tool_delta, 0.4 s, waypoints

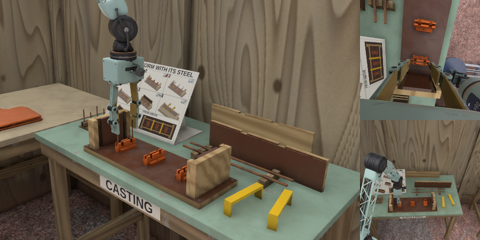R -187 495 1284, -1 100 0, -68 -1 -74, 72. Base. Camera 1462, 1 35 94, 100 -2 0

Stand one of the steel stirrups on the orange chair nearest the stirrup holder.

R500500517501501501492
